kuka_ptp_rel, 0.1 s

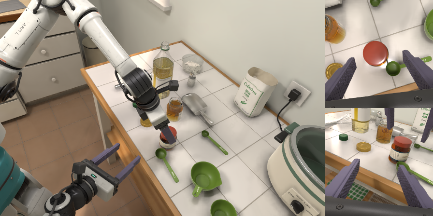R joints 87 7 -113 103 -14 -28 -75, 427 246 76, 34 89 -30, 94 -35 1, 77. L joints -35 147 21 103 -74 51 79, 538 351 118, 32 23 -92, 57 -82 0, 95. Torso joints 384. Camera 577 -125 721, -8 69 -72, 98 20 7

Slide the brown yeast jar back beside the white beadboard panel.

R: PTP_REL {A1 -0.31, A2 -0.01, A3 -0.02, A4 -0.16, A5 -0.27, A6 0.03, A7 -0.02}
L: PTP_REL {A1 -0.30, A2 -0.21, A3 0.42, A4 0.08, A5 -0.06, A6 0.97, A7 2.44}
SET_torso({t1 1.7})
